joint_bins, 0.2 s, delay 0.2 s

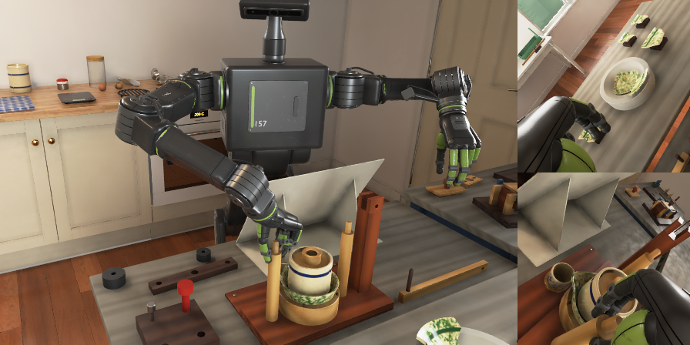R joints 91 29 -105 77 -48 71 93, 462 -81 956, -2 -1 -100, -56 83 0, 20, tips 11 28 124, 24 61 125, 6 66 126, -10 43 55, -22 42 51. L joints 92 87 -77 126 79 -71 34, 410 336 1099, 0 0 -100, -99 14 0, 54, tips 15 -12 124, 24 -81 126, 6 -82 125, -10 -40 66, -22 -39 60. Torso joints 465. Base. Camera 1284 -286 1483, -91 18 -37, 19 98 3

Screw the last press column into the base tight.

128 128 128 128 128 128 128 112 130 123 128 128 136 128 128 133 128 128 127 131 128 127 130 128 128 128 128 128 128 128 145 128 128 128 128 128 128 128 128 128 128 128 128 128 128 128 128 128 128 128
